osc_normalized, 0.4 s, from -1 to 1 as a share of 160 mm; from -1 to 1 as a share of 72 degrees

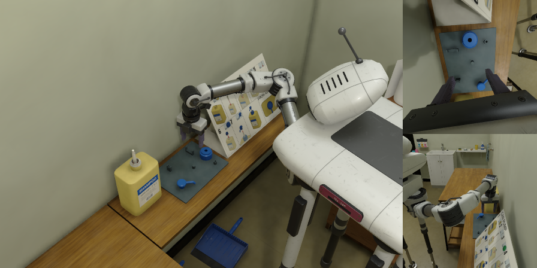R 661 160 156, 0 -1 -100, -95 -32 0, 70. Base. Camera -325 920 1377, 56 -46 -69, -64 -77 -1

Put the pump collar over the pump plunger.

[0.024, -0.327, -0.399, 0.001, -0.002, -0.118, -0.28, 0.000, 0.000, 0.000]
